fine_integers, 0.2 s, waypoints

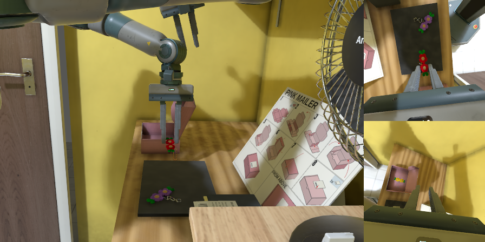R 737 1 374, 49 7 -87, 69 -64 33, 30. L 581 -65 100, -7 -9 -99, -72 70 -1, 28. Base. Camera -41 -614 416, 74 60 -30, 64 -76 5
73665,58,37423,26186,12536,7290,3022,58127,-6462,10021,11802,-28003,853,2758,0,0,0

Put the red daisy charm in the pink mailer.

73724,291,37256,26171,12422,7261,3021,59788,-1926,10534,17393,-25166,1182,2669,4,1,4
